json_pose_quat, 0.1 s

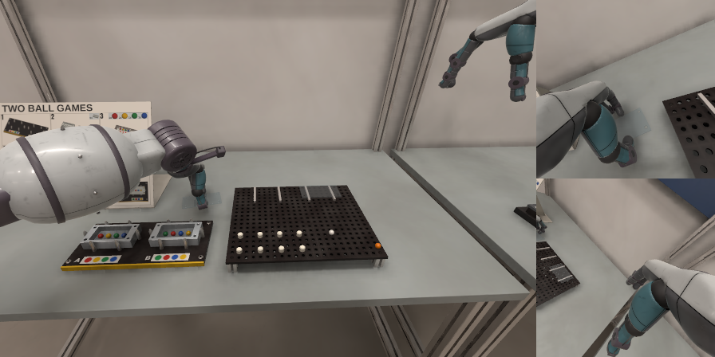R 603 -676 1138, 0 0 -100, 100 0 0, 119, tips 21 -14 152, 30 130 154, 6 130 155. L 890 -97 812, -4 -11 -99, -99 12 3, 29, tips 23 -24 138, 24 -92 139, 9 -54 85. Base. Head -23 31. Camera 263 -35 1246, 79 -34 -52, -39 -92 0
{"right": {"position": [0.603, -0.676, 1.138], "rotation": [0.001, 0.707, 0.707, -0.001], "gripper": 0.119, "thumb": [0.021, -0.014, 0.152], "index": [0.030, 0.130, 0.154], "middle": [0.006, 0.130, 0.155]}, "left": {"position": [0.890, -0.097, 0.812], "rotation": [0.051, 0.664, -0.746, 0.027], "gripper": 0.029, "thumb": [0.023, -0.024, 0.138], "index": [0.024, -0.092, 0.139], "middle": [0.009, -0.054, 0.085]}, "base": [0.000, 0.000, 0.000], "head": [-0.405, 0.543]}

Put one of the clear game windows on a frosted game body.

{"left": {"position": [0.890, -0.097, 0.820], "rotation": [0.051, 0.663, -0.746, 0.026], "gripper": 0.026, "thumb": [0.023, -0.026, 0.137], "index": [0.024, -0.090, 0.138], "middle": [0.009, -0.055, 0.084]}}
